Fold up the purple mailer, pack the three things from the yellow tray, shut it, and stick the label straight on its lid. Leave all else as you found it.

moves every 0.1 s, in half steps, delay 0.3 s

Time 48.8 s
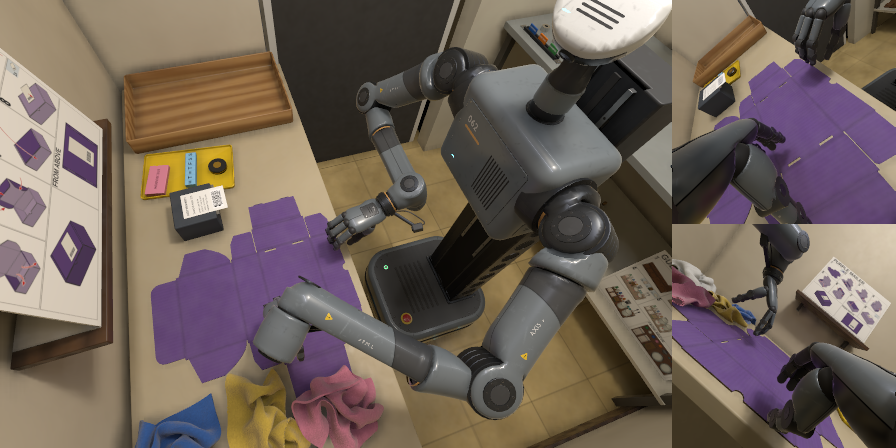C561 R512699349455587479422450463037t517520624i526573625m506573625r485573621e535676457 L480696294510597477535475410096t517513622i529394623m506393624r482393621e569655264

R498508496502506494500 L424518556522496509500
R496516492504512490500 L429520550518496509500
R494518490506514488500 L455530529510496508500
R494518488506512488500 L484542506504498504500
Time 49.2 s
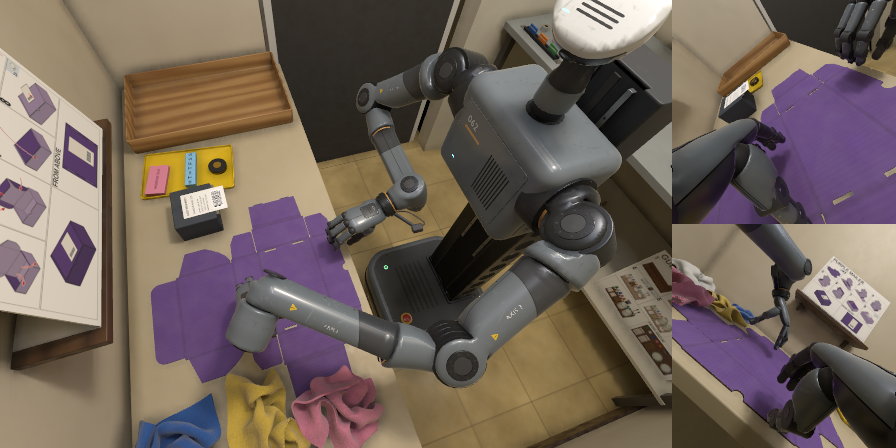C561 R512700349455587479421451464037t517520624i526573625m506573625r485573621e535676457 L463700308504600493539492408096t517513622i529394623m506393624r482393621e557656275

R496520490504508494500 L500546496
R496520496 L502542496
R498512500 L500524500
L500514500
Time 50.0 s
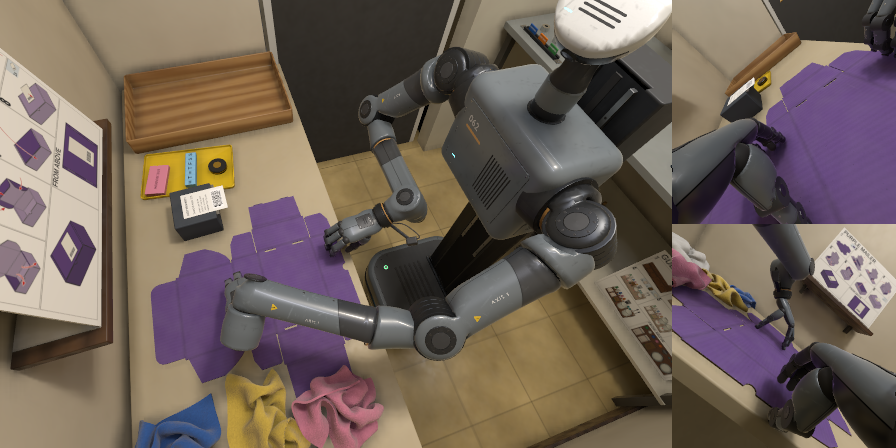C561 R511706347461591487414459470035t517522623i526573625m506573625r485573621e536681450 L455710314499600501540501409096t517513622i529394623m506394624r482393621e550657286

R492504500498500502500t499497501 L500516500m500498501
R488504498498500508500e492494500 L500520500
R484504496496500512500t499497500
R480504497494500516500 Lm500497501
R484504496494500516500
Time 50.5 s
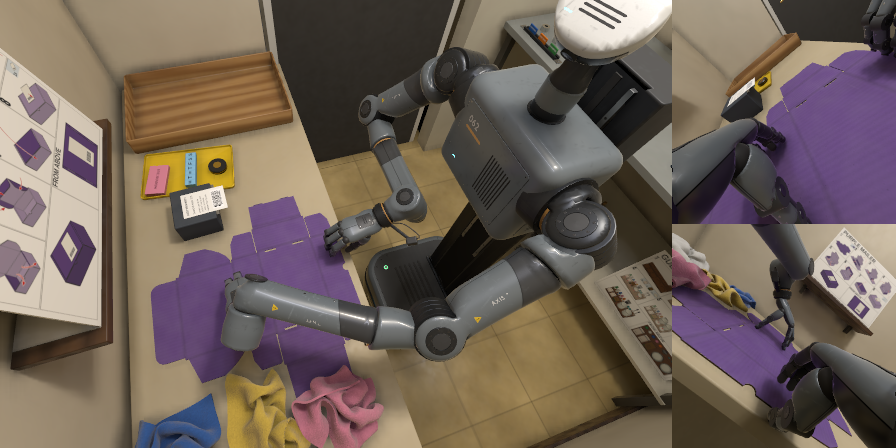C561 R511706347461591486414458471035t517521624i526573625m506573625r485573621e536681450 L455711314498600501540502409096t517513622i529394623m506394624r482393621e550657286

R488502498495500518500
R492494498493500522500 Lt500499500m500496500
R496486500491498524500
R496480500491498526500 Lm500496500
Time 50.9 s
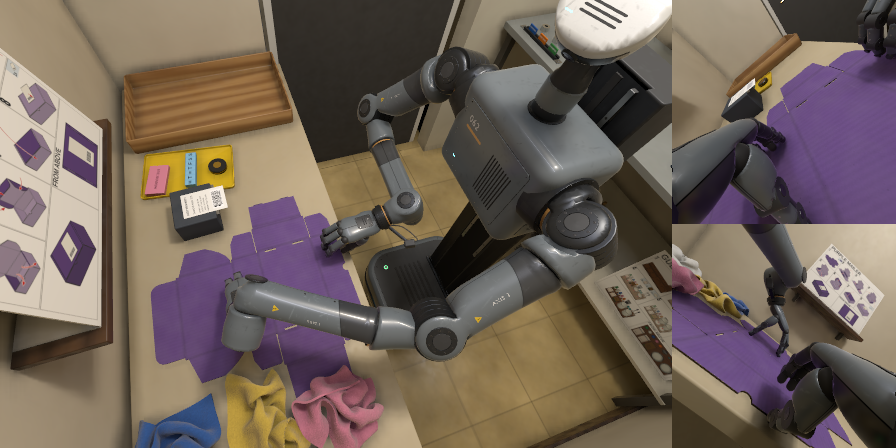C561 R508705346451586483419448472036t517520623i526573625m506573625r485573621e535680450 L455711314498600502540502409096t517514622i529394623m506394625r482393621e551657286

R494476498491500526500t501504500e490494496 L500520500
R488472496493500522500t501506500 Lm500496501
R482468495495500518500t502509500 Lt501499501
R476470491496500510500 L502518498
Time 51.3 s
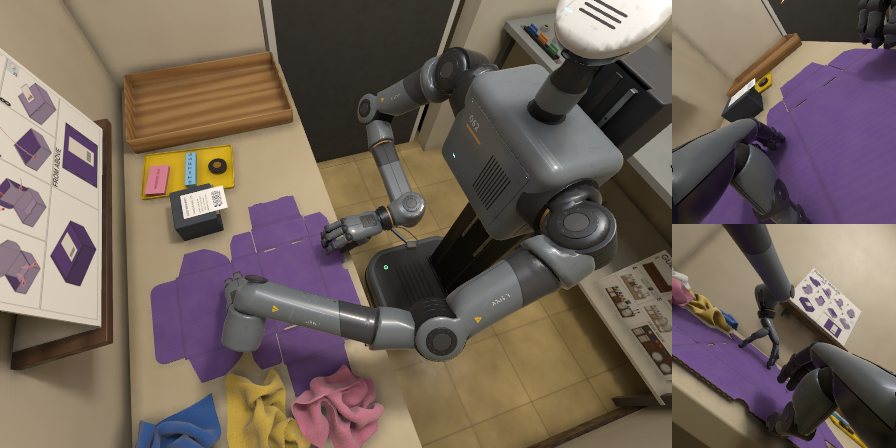C561 R507702346437575478430433476042t516514624i526573625m506573625r485573621e535680451 L455711314498600502540503409096t517513622i529394623m506393624r482393621e551657286

R478474493t500502500 Lm500499500
R502488502502500492500 Lt501499500
R526504509506500484500t500499500 Lm500500501
R534522511506500484500 Lm500501501
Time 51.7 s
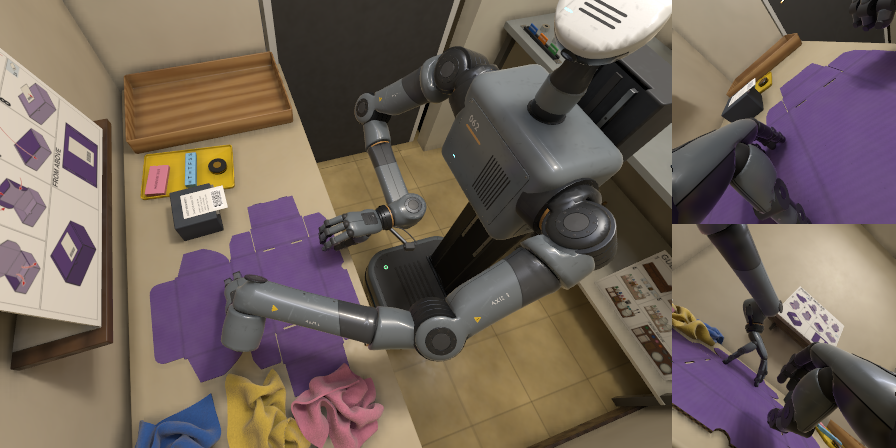C561 R504695345428565475439424479036t517521624i526573625m506573625r485573621e533679450 L455711314498600502540502409096t517513622i529394623m506391625r482393621e550657286

R526538509506500484500e512506506
R506542504506500484500 Lm500502501
R486536498506500486500 Lt501498500
R474524493502500494500 Lm500503501
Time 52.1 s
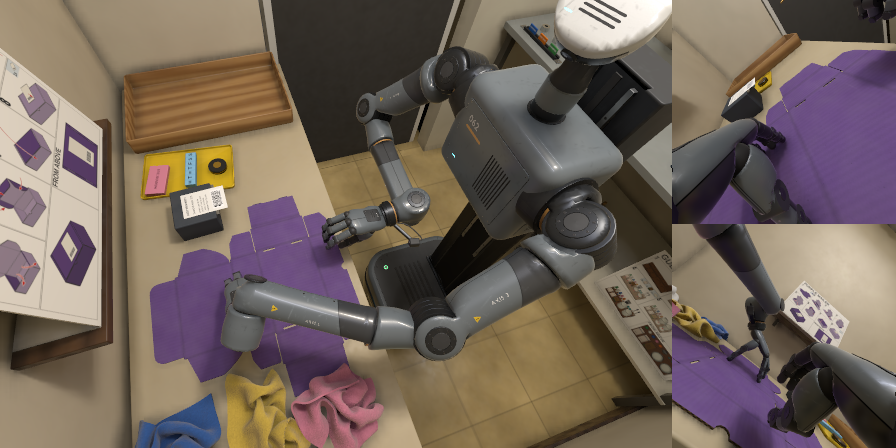C561 R508695346434571477432430477036t517521624i526573625m506573625r485573621e535680451 L455711314498600501540502408096t517512622i529394623m506390624r482393621e550657286

R466506489498500504500 Lt501497501
R472470491496500512500 Lt501497501
R480434493494500516500e480486495 Lt501495501m500504501
R480420493494500514500e474482493
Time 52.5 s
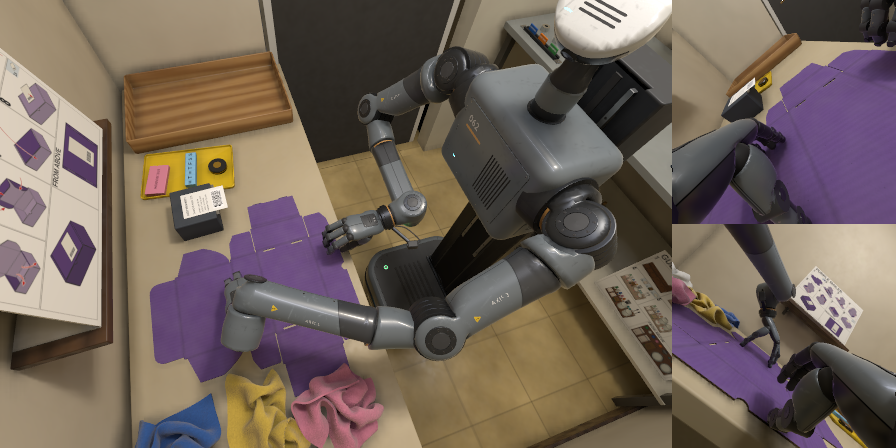C561 R507703346440577480427437475036t517520624i526573625m506573625r485573621e535680451 L455711314498600502540502408096t517512621i529394623m506391624r482393621e550657286

R474422491e474484491 Lt501496501m500505502
R464424489e474484487
R456426485500500498500e471482483
R449430482502500496500e469478479 Lm500505502
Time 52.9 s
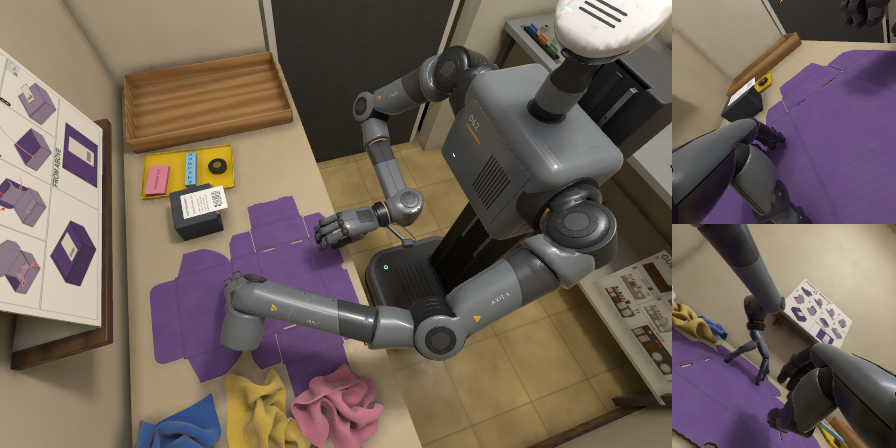C561 R502690344433570477434429477036t517520624i526573625m506573625r485573621e531678449 L455711314498600501540502408096t517511622i529394623m506391624r482393621e550657286

R443436480502500494500e469478477 Lm500506502
R437440480502500494500e469476475
R437450480502500494500e471476477
R460470487500500496500
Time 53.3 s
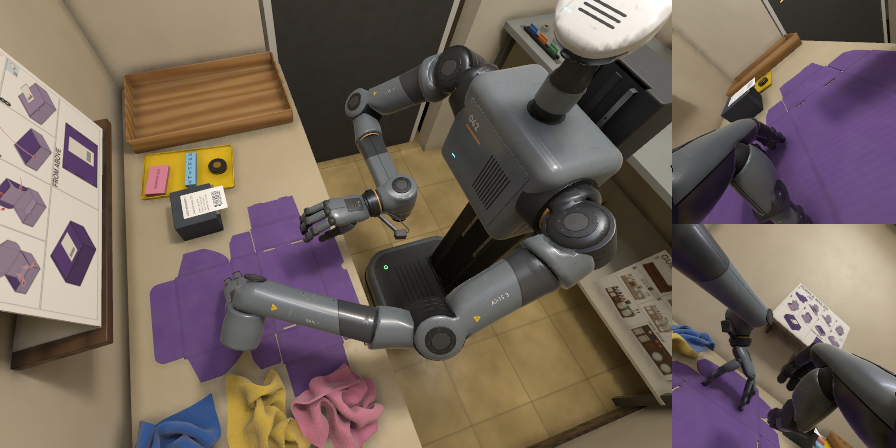C561 R494674341433571477433430477036t517520624i526573625m506573625r485573621e525673446 L455711314498600501540502409096t517511622i529394623m506391624r482393621e550657286

R486490496500500498500 Lm500507501
hold
hold
Lm500507502
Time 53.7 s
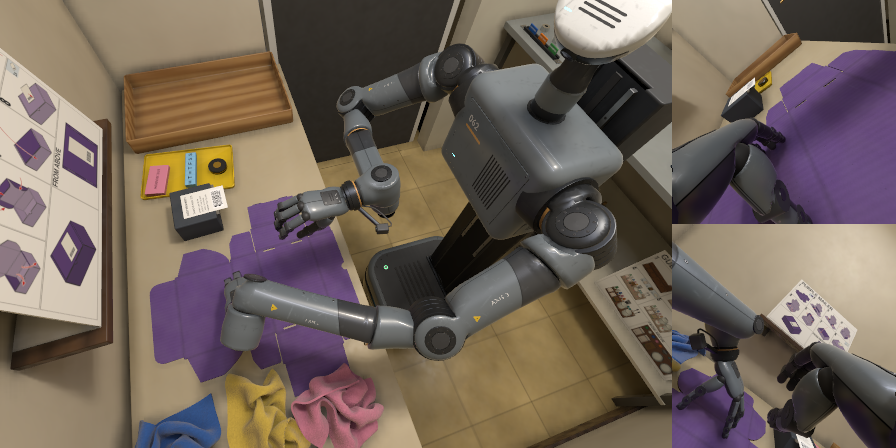C561 R482663337437574478430433476036t517520624i526573625m506573625r485573621e519669441 L455711314498600501540502408096t518511622i529394623m506392624r482393621e550657286

hold
R496504498 Lt500497500m500508502
L504520496
R496504498
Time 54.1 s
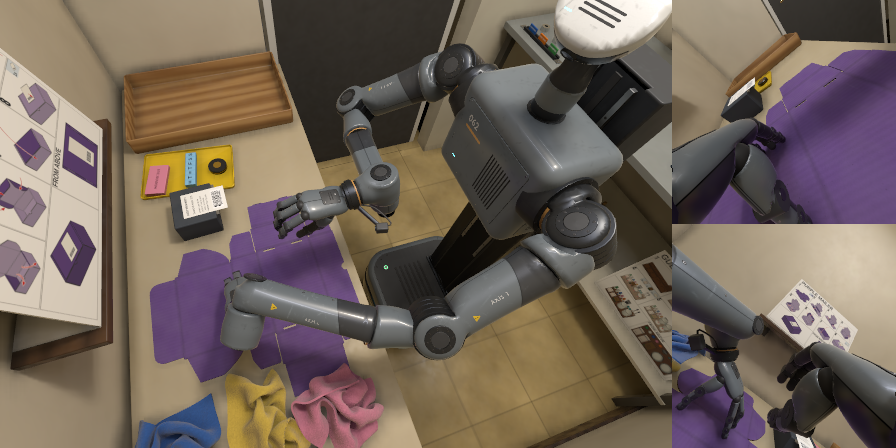C561 R483663338437574478430433476036t517520624i526573625m506573625r485573621e519669441 L455711314498600501540502408096t518511622i529394623m506392624r482393621e550657286

hold
hold
hold
Lm500509503
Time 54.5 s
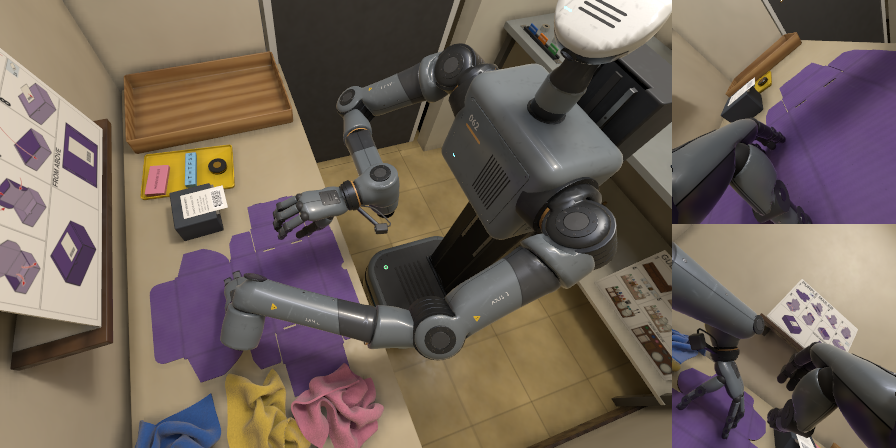C561 R482664337437574478430433476036t517520624i526573625m506573625r485573621e519669441 L455711314498600501540502409096t517510621i529394623m506392624r482393621e550657286

hold
hold
Lm500509502
hold
hold
Lm500510502
hold
Lm500510501
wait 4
Lt499498501
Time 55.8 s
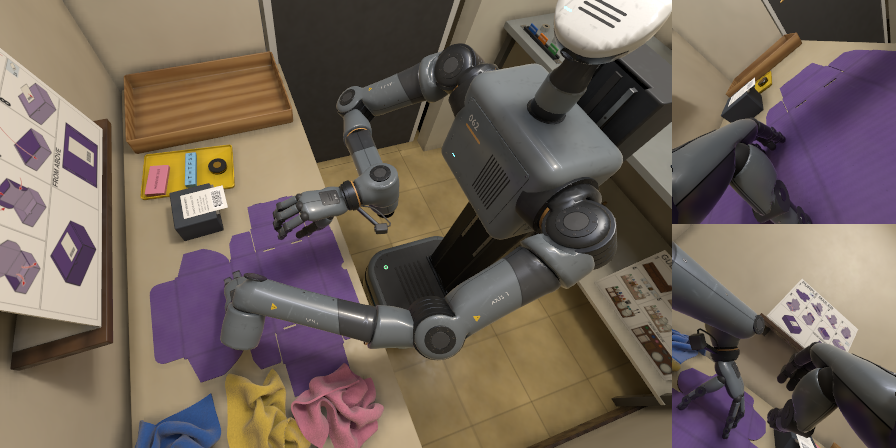C561 R482664338437574478430433476036t517520624i526573625m506573625r485573621e519669441 L455711314498600501540502409096t517510621i529394623m506393624r482393621e550657286

Lm500510502
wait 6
Lm500509503
hold
hold
Lt500498500
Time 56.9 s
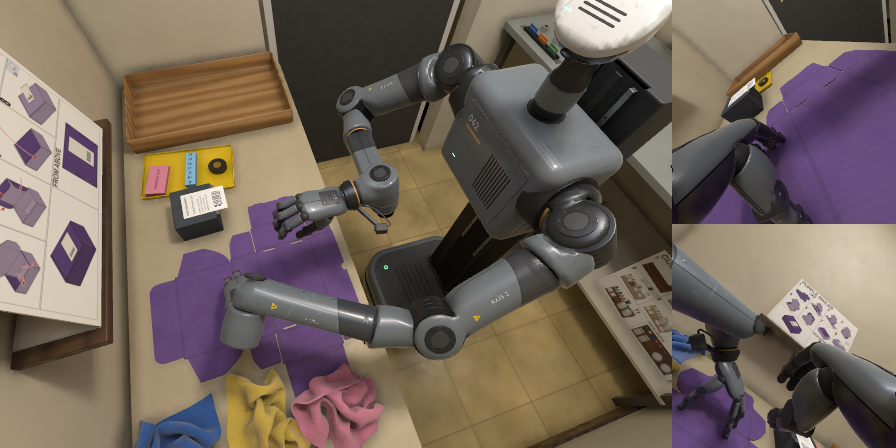C561 R482664338437574478430433476036t517520624i526573625m506573625r485573621e519669441 L455711314498600501541502409096t517510622i529394623m506393624r482393621e550657286

hold
L504520496
hold
R498502500 Lm500510501
Lm500509501
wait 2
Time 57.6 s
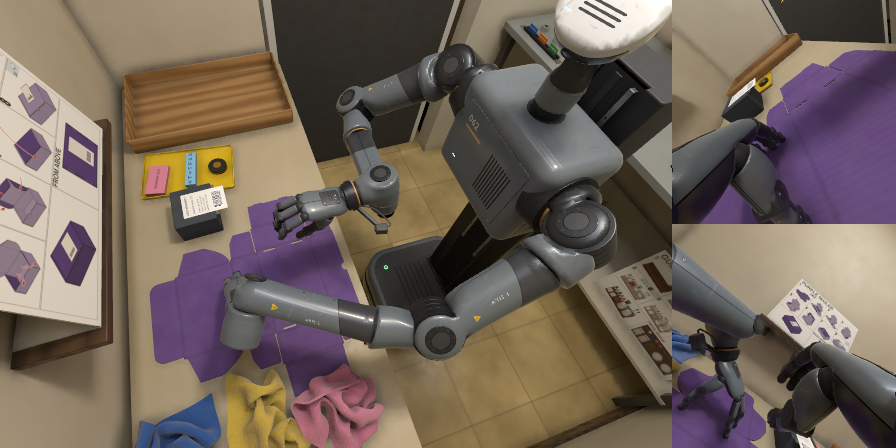C561 R482664337437574478430433476036t517520624i526573625m506573625r485573621e519669441 L455710314498600502541502409096t517510622i529394623m506393625r482393621e550657286

hold
hold
L504520494
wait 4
Lm500508502
hold
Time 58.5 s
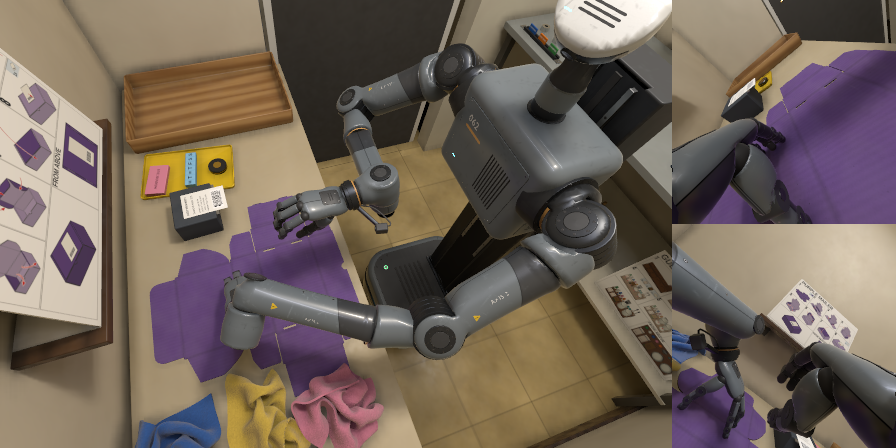C561 R483664338437574478430433476036t517520624i526573625m506573625r485573621e519669441 L455711314498600501540502409096t517510621i529394623m506393625r482393621e550657286

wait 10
Lt501498500
hold
Lm500508502
hold
Lm500508502
hold
hold
hold
hold
hold
hold
Lt500498501
hold
hold
hold
L506520494
Lt500498500
hold
hold
L504520494
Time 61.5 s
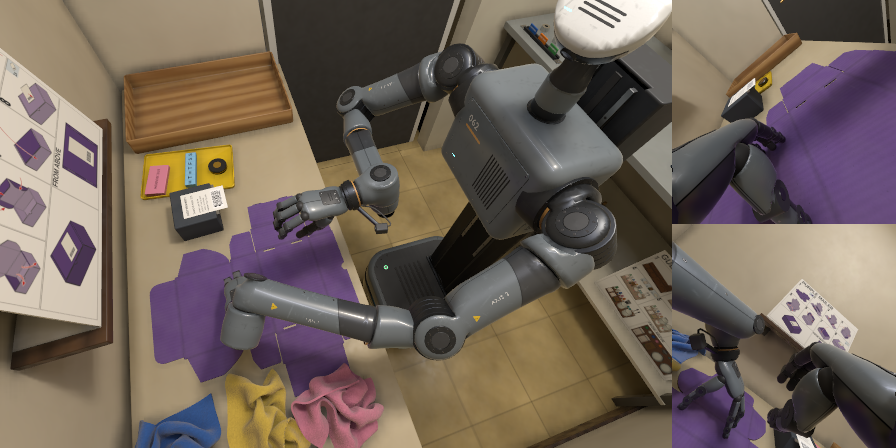C561 R482664338437574478430433476036t517520624i526573625m506573625r485573621e519669441 L455710314498600501540502409096t517510622i529394623m506393625r482393621e550657286

hold
hold
Lm500508501
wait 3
R482512517504500486500t500498500i500502500m500502500r500502500
R467524537509500472500t500492500i501507500m500508500r499507500
R463528545511500468500t500487500i501512500m500513500r499513500
R465526545511500468500t500487500i501513500m500513500r499513500e501484534 Lm500509502
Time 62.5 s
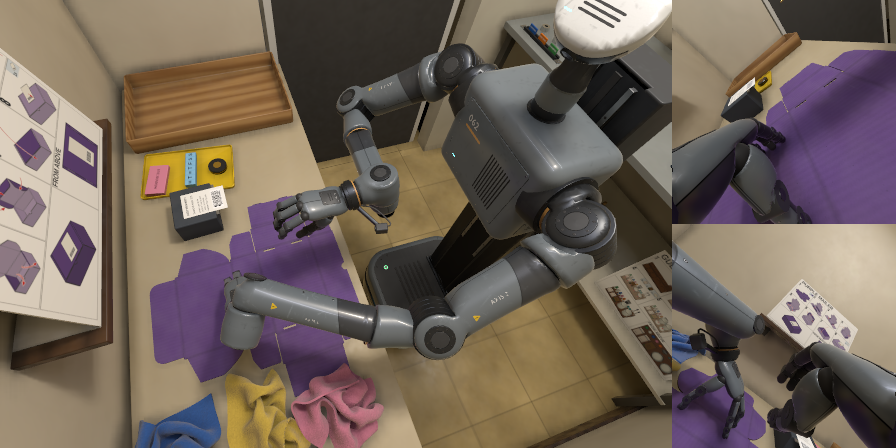C561 R482664338437574478430433476036t517520624i526573625m506573625r485573621e519669441 L455711314498600501540502409096t517510622i529394623m506393624r482393621e550657286

R463528545511502468500e499480532
R463528543511502468500
R463528543511500468500
R463528543509500470500 L504514492
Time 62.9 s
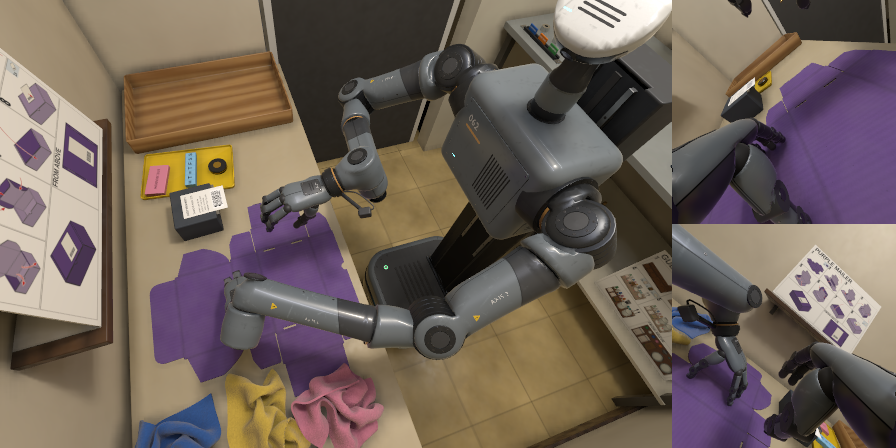C561 R476670347455588484417453471060t517509624i527585625m506585625r484586621e520667448 L455711314498600501540502409096t517510622i529394623m506393624r482393621e550657286

R463528545509502470500 L502490484500498500500
R463528545511502468500 L497462474502494504500
R465528541511500468500 L489456460506490514500t500503500m500499500
R467530539511500470500 L486470446509488522500t500504500m500494499e529504463
